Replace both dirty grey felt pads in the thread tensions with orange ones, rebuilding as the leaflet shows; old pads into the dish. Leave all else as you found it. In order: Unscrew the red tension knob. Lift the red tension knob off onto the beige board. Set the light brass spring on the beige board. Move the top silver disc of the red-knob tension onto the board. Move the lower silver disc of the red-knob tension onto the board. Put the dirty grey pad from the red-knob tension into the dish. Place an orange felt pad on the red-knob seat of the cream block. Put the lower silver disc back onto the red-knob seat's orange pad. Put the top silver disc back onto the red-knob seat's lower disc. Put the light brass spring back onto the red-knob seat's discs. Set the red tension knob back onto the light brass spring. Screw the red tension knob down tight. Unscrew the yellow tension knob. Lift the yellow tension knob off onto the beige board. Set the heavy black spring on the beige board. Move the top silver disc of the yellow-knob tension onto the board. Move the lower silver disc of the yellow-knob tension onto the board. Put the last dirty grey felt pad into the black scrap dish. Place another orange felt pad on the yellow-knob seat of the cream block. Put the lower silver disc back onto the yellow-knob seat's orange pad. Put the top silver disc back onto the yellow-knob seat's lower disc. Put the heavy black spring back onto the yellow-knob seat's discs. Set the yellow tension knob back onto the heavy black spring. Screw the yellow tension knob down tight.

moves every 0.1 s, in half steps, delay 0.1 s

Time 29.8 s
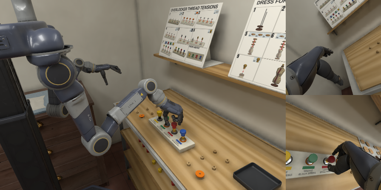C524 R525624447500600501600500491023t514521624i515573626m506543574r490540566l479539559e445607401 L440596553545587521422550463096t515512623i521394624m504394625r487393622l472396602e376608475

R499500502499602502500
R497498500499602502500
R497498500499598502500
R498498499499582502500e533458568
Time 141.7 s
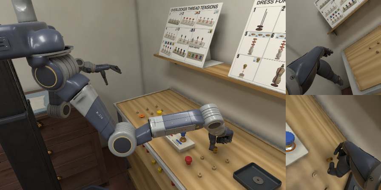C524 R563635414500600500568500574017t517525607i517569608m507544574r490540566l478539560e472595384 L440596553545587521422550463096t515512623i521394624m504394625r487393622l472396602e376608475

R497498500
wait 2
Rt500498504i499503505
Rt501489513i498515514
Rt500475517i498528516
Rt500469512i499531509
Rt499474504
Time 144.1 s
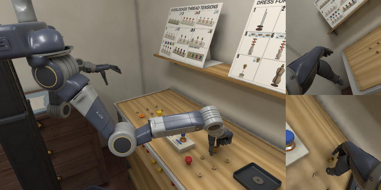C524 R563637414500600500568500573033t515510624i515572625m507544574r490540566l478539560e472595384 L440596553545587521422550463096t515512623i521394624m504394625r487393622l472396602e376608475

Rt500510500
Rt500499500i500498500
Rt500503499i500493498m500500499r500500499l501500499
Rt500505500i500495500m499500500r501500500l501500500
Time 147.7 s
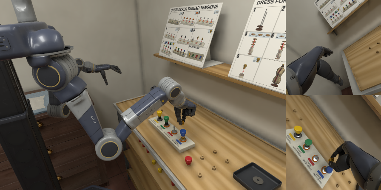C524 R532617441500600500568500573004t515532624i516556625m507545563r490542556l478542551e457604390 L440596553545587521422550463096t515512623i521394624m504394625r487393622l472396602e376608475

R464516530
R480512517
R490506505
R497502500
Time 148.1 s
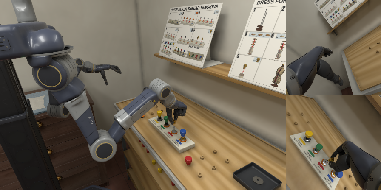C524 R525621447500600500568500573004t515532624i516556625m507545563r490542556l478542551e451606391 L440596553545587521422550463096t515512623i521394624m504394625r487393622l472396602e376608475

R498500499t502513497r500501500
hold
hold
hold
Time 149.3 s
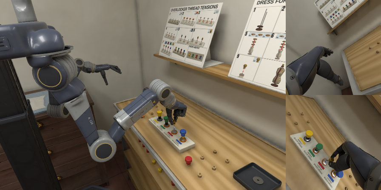C524 R525621447500600500568500574004t515532624i516556625m507545563r490543556l478542551e451606391 L440596553545587521422550463096t515512623i521394624m504394625r487393622l472396602e376608475

R503516503
R502518501
R499518502
R497520500
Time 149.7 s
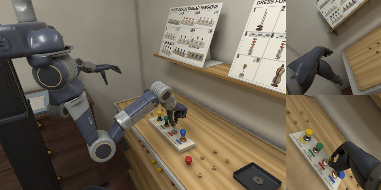C524 R526624447500600500568500574004t515532624i516556625m507545563r490543556l478542551e449607391 L440596553545587521422550463096t515512623i521394624m504394625r487393622l472396602e376608475

R498522499
R498524499
R498522499
R498516499
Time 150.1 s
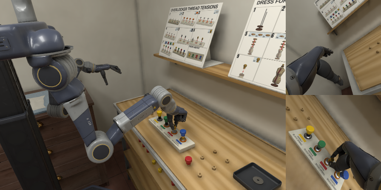C524 R525630447500600500568500574004t515532624i516556625m507545563r490543556l478542551e447607391 L440596553545587521422550463096t515512623i521394624m504394625r487393622l472396602e376608475

R498508499
R498504499
hold
hold
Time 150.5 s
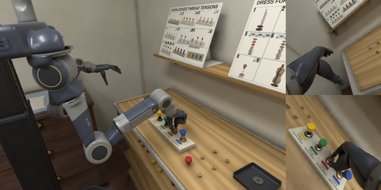C524 R525632447500600500568500574004t515532624i516556625m507545563r490543556l478542551e446607391 L440596553545587521422550463096t515512623i521394624m504394625r487393622l472396602e376608475

Rt502511497i501490497
R498500499500498500500t501504499i501496499
Rt500499500i500501500
Rt500498500i500502500
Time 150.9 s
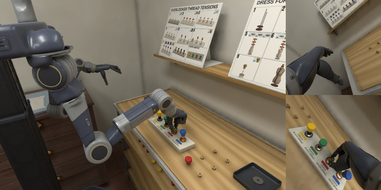C524 R525632447500600500567500574005t516531624i516557626m507545563r490543556l478542551e447607391 L440596553545587521422550463096t515512623i521394624m504394625r487393622l472396602e376608475

Rt500497500i500503500
Rt500496500i500504500
Rt500490500i499513500m500501503r500498503l500499501
Rt500490500i499514500m500499507r500498506l501498505
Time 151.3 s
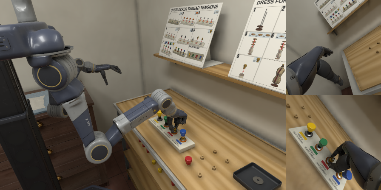C524 R525632447500600500567500574013t515526625i516563626m507545563r490542557l478542551e446607391 L440596553545587521422550463096t515512623i521394624m504394625r487393622l472396602e376608475

Rt500494500m500499504r500498506l500498504
Rm499498507r500500503l501498504
Rr500500502l500499504
Rm500500505r500500502l501500504
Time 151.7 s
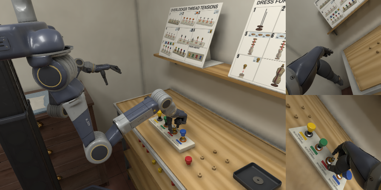C524 R525632447500600500567500574024t515520625i515574626m506544570r490540562l478539556e446607391 L440596553545587521422550463096t515512623i521394624m504394625r487393622l472396602e376608475

R498494499m500500502r500499503
R498482499m500500502r500500502
R500466500r500500502l500500501e520496496
R499452502e528492495
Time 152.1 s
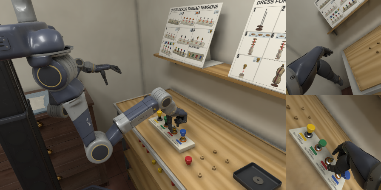C524 R526628447500600500567500574024t515520625i515574626m506543574r490540565l479539559e448607391 L440596553545587521422550463096t515512623i521394624m504394625r487393622l472396602e376608475

R499450489499496502500
R502458467500488500500
R504468446500478500500
R507476427500470500500
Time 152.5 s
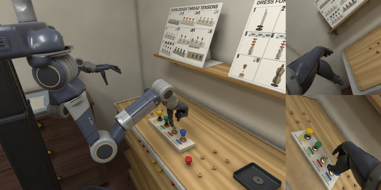C524 R526619442500600500562500578024t515520625i515574626m506543574r490540566l478539560e452606390 L440596553545587521422550463096t515512623i521394624m504394625r487393622l472396602e376608475

R511484414500468500500
R510492408499466502500
R509502410499466502500
R509514413500466500500
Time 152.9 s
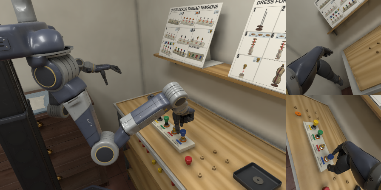C524 R529617421500600500538500593024t515520625i515574626m506543574r490540566l478539560e457603384 L440596553545587521422550463096t515512623i521394624m504394625r487393622l472396602e376608475

R509526416500466500500
R508536420500466500500
R508540430500468500500
R504532446500468500500
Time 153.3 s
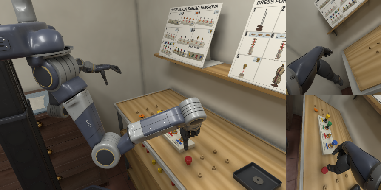C524 R531623405500600500516500599024t515520625i515574626m506543574r490540566l478539560e460601379 L440596553545587521422550463096t515512623i521394624m504394625r487393622l472396602e376608475

R502522464500470500500
R502512483497482500500
R500506494497492500500
R498502499
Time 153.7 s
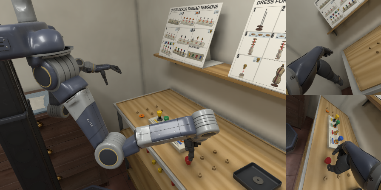C524 R532628399500600500498500600024t515520625i515574626m506543574r490540566l478539560e464599376 L440596553545587521422550463096t515512623i521394624m504394625r487393622l472396602e376608475

hold
hold
R496508499
R494520498
R497526497
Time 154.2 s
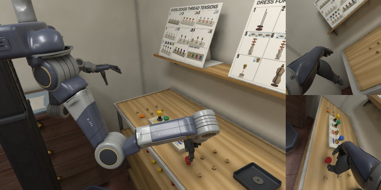C524 R531630398500600500497500600024t515520625i515574626m506543574r490540566l478539560e463599376 L440596553545587521422550463096t515512623i521394624m504394625r487393622l472396602e376608475

R498526499
R497518500
R497508500
R497502500
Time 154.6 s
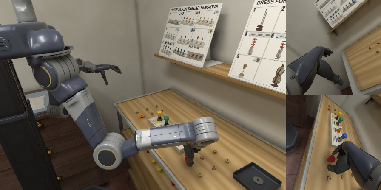C524 R531635398500600500497500600024t515520625i515574626m506543574r490540566l478539560e462599376 L440596553545587521422550463096t515512623i521394624m504394625r487393622l472396602e376608475

hold
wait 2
Rt500506500i500494500
hold
Ri500493500
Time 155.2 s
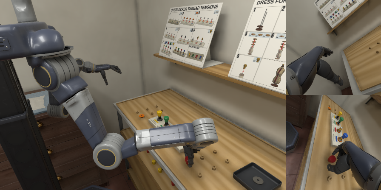C524 R531635398500600500497500600020t515522625i515572626m506543574r490540566l478539560e462600376 L440596553545587521422550463096t515512623i521394624m504394625r487393622l472396602e376608475

Rt500505500i500493500
Rt500504500i500493500
Rt500505500i500499499
Rt500503499i501493498
